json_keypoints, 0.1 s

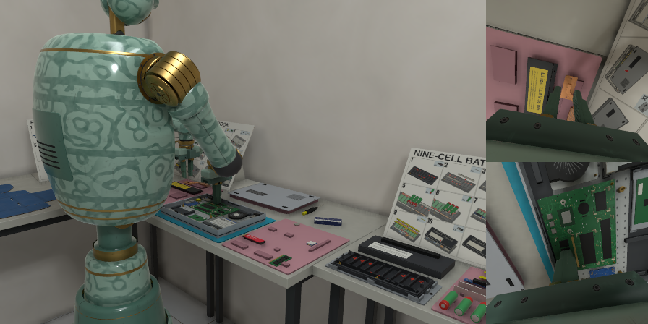R 422 27 32, 1 0 -100, -100 1 -1, 0. L 529 340 51, 1 -1 -100, 100 1 1, 24. Base. Camera -538 -1046 506, 70 68 -22, 70 -71 1
{"right": {"points": [421.2, 27.5, 152.3, 432.1, 26.8, 32.3, 412.1, 27.1, 32.2]}, "left": {"points": [527.9, 340.4, 171.1, 551.1, 339.7, 51.2, 506.7, 339.5, 50.9]}, "base": [0.0, 0.0, 0.000]}

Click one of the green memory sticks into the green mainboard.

{"right": {"points": [421.3, 27.3, 142.9, 431.6, 26.1, 22.9, 411.6, 26.4, 22.9]}, "left": {"points": [529.4, 340.7, 170.2, 552.3, 339.9, 50.4, 507.9, 339.7, 50.1]}, "base": [0.1, 0.1, 0.000]}
